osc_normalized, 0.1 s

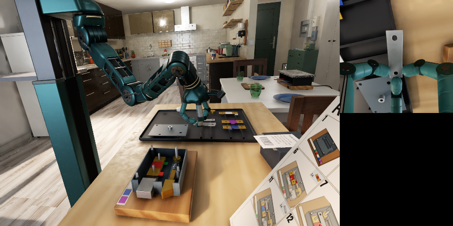R 511 -262 866, 0 -1 -100, -78 -62 1, 15, tips 0 -20 136, 17 10 136, -7 4 130. Base. Camera 440 -939 1154, -4 94 -33, 100 1 -7

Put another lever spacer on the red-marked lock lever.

[-0.072, -0.102, 0.047, -0.015, -0.005, -0.182, 1.00, 0.000, 0.000, 0.000, 0.000, 0.000, 0.000, 0.000, 0.000, 0.000, 0.000, 0.000, 0.000]
